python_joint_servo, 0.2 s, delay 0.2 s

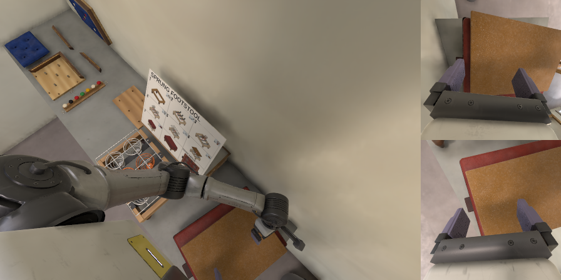R joints -63 17 -23 125 10 -31 123, 20 -96 233, 35 47 -81, 91 -37 18, 94. L joints 22 -3 -66 83 -139 84 -42, 287 -162 240, -27 -32 -91, -93 32 16, 94. Torso joints 663. Base. Camera 201 36 1005, 26 23 -94, 66 -75 0
right.servo_j([-1.097, 0.288, -0.399, 2.182, 0.175, -0.540, 2.145])
right.gripper.move(0.094)
left.servo_j([0.383, -0.047, -1.149, 1.451, -2.423, 1.463, -0.725])
left.gripper.move(0.094)
torso.move(0.663)
base.move(0.000, 0.000, 0.000)

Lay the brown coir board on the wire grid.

right.servo_j([-1.100, 0.088, -0.355, 2.163, -0.073, -0.736, 2.109])
left.servo_j([0.441, -0.120, -1.279, 1.272, -2.528, 1.492, -0.620])
